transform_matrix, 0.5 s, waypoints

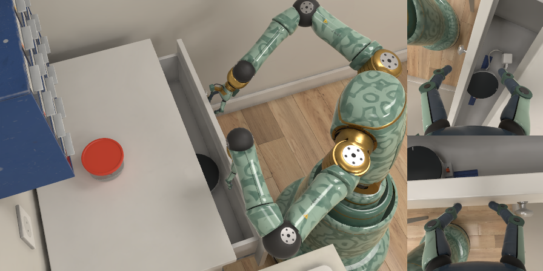R 516 37 131, 41 41 -81, 71 -71 0, 35, tips 0 -23 96, 0 23 97. L 319 275 214, -12 8 -99, 50 86 1, 61, tips 0 36 96, 0 -36 97. Camera 168 822 1357, 23 -47 -85, -90 -43 0
right matrix: 0.574 0.709 0.409 0.516 0.577 -0.705 0.412 0.037 0.581 0.000 -0.814 0.131; gripper: 0.035; thumb: 0.000 -0.023 0.096; index: 0.000 0.023 0.097
left matrix: -0.856 0.502 -0.123 0.319 0.495 0.865 0.081 0.275 0.147 0.008 -0.989 0.214; gripper: 0.061; thumb: 0.000 0.036 0.096; index: 0.000 -0.036 0.097

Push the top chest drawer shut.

right matrix: 0.507 0.708 0.492 0.562 0.508 -0.706 0.493 0.083 0.696 0.000 -0.718 0.131; thumb: 0.000 -0.023 0.097
left matrix: -0.856 0.502 -0.123 0.319 0.496 0.865 0.080 0.275 0.147 0.008 -0.989 0.214
